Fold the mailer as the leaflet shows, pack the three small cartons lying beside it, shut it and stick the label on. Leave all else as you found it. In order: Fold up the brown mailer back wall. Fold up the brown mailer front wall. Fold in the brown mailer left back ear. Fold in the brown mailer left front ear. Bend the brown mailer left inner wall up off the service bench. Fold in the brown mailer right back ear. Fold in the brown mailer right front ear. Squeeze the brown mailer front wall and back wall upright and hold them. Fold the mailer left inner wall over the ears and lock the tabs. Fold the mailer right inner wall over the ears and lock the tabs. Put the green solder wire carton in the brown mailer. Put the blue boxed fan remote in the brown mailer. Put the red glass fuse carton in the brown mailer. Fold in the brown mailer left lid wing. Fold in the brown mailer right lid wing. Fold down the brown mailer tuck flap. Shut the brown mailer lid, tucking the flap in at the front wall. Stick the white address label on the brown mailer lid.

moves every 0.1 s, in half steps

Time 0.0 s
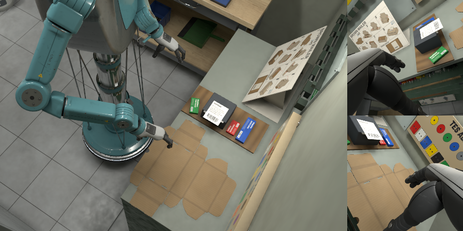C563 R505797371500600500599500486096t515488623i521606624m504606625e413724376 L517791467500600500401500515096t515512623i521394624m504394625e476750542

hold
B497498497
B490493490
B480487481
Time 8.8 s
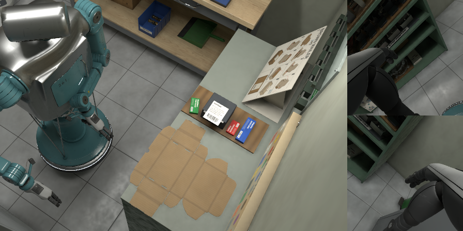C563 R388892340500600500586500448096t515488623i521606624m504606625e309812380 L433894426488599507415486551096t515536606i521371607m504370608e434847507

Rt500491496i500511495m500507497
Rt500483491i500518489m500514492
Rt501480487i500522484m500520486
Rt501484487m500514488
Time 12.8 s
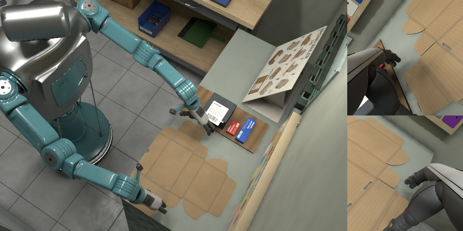C563 R505828323498597526585515449096t515489624i521603625m504604625e421790353 L550830407490599514415484551096t515528614i521379614m504378615e494793472

hold
hold
R494500503 L494500503 B502500500
R491500506 L491500506 B505500500
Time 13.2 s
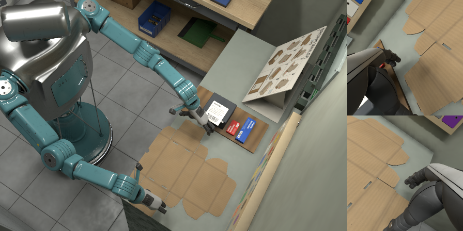C563 R504828323498597526585515449096t515489624i521603625m504604625e420790352 L550830408490599514415485551096t515528614i521379614m504378615e494794472

R487502508 L488502510 B508500500
R486502513 L484502513 B511500499
R481500516 L481500516 B512500499
R479500516 L477500517 B513499499
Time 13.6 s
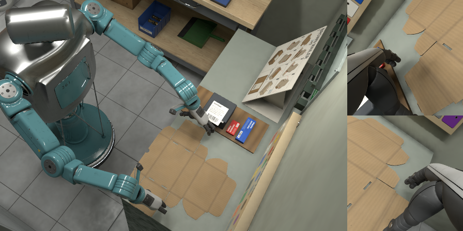C563 R505828323498597525585515449096t515489624i521603625m504604625e420796348 L550830408491599514415485551096t515528614i521379614m504378615e498798474

R477500519 L475500519 B514499499
R475500519 L475500519 B515500499
R477500519 L477502519 B514500499
R479500516500498502500 L479500518 B513500500
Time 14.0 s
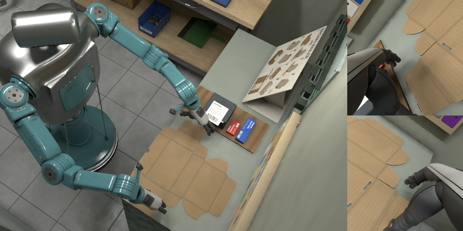C563 R505828323498597525584515449096t515489624i521603625m504604625e419801343 L550831407491599514415485551096t515528614i521379614m504378615e504803475

R480500514 L481500516 B511499500
R486500511 L484500511500498500500 B509499499
R489500508 L487500508 B507500499
R493500505 L493498505
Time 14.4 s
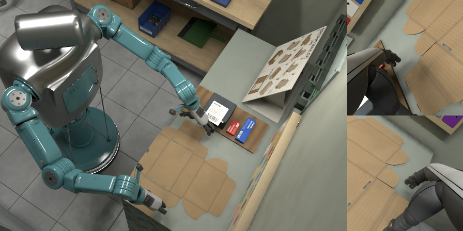C563 R505828323497597525585516449096t515489624i521603625m504604625e420803339 L550830407491599514415485551096t515528614i521379614m504378615e507805475

hold
hold
hold
hold
hold
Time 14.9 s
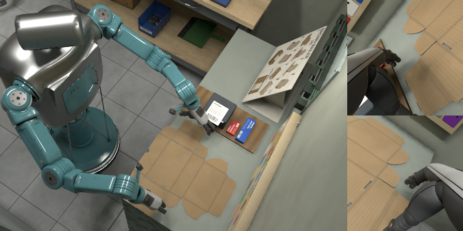C563 R505828323497597526585516449096t515489624i521603625m504604625e420804339 L550830408490599514415485551096t515528614i521379614m504378615e507806476

hold
R490522492 L492522489
R483540483 L484540481500502500500
R485534484 L485534484
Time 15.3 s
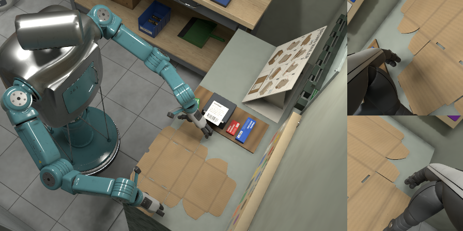C563 R502833321497597526585516449096t515489624i521603625m504604625e417806339 L548835405490599514416484551096t515528614i521379614m504378615e506807475

hold
hold
hold
hold
R500502500 L500502500
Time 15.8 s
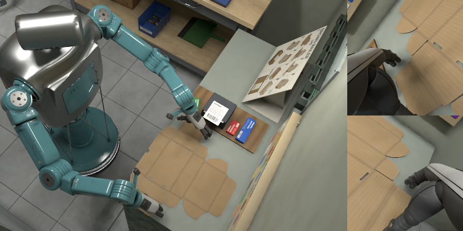C563 R502834321497597526585516449096t515489624i521603625m504604625e417806339 L548836405491599514416485551096t515528614i521379614m504378615e505808474

R500506500 L500506500
R500510500 L502510500
R500512500 L500512500
R500512500 L500512500
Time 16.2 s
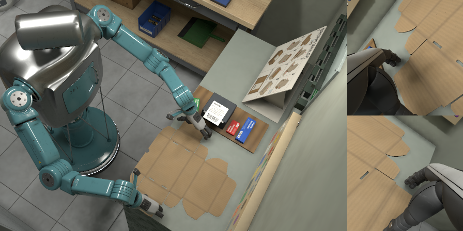C563 R502835321497597526585516449096t515489624i521603625m504604625e416807339 L548838405490599514416485551096t515528614i521379614m504378615e505809475

R500512500 L500510500
R500500500m500501500 L500498500
hold
Rm500501500
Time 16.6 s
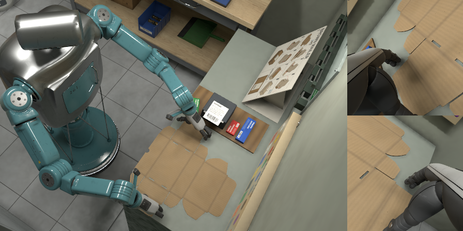C563 R502836321498597525585515449096t515489624i521603625m504604625e416807339 L548838405491599514416485551096t515528614i521379614m504378615e505809475

L500498500
hold
R500500500
R494500503 L496500503
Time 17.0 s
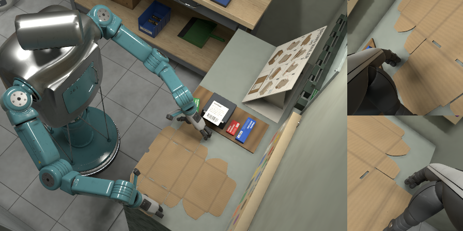C563 R502836321497597525585516449096t515489624i521603625m504604625e416807339 L548838405491599514416485551096t515528614i521379614m504378615e505809475

R483502509502502500500 L483502507
R470504516 L470502514500500502500
R459504518 L461502518
R451504521 L457500520
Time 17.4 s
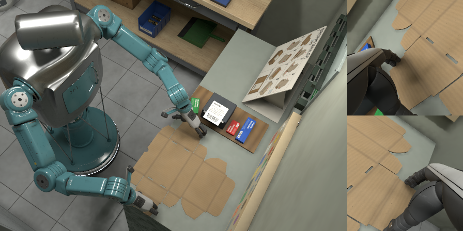C563 R496836324498597526584515448096t515489624i521603625m505606625e411811339 L541838408490599514416484551096t515528614i521379614m504377615e504812478

R447504522 L451502521m500501500
R445504522m499498501 L449502522
R445504522m499497501 L449502522
R453502521500502502500 L456500516
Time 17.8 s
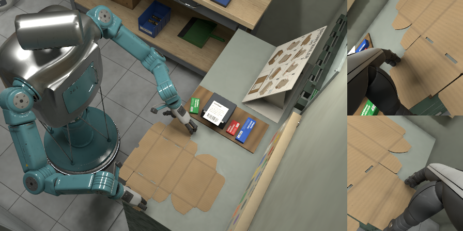C563 R485836328499597525584515448096t515489624i521603625m504606625e400815337 L531838412490599514416485551096t515527614i521379614m504377615e502817482

R474504511m499496501 L475500509
hold
L502502500m500501501
Rm500497500
